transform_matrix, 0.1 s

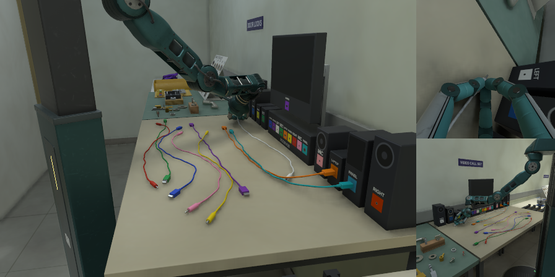R 647 157 875, 52 60 -61, 86 -33 40, 2, tips 0 -10 153, 6 4 153, -9 5 154. Base. Camera -306 -850 1210, 58 75 -30, 79 -62 -3
matrix: -0.034 0.856 0.516 0.647 0.727 -0.332 0.600 0.157 0.685 0.396 -0.611 0.875; gripper: 0.002; thumb: 0.000 -0.010 0.153; index: 0.006 0.004 0.153; middle: -0.009 0.005 0.154
base: 0.000 0.000 0.000

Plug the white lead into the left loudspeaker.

matrix: -0.010 0.870 0.493 0.648 0.758 -0.315 0.571 0.158 0.652 0.380 -0.656 0.876; gripper: 0.016; thumb: 0.000 -0.017 0.153; index: 0.014 0.008 0.153; middle: -0.015 0.008 0.153
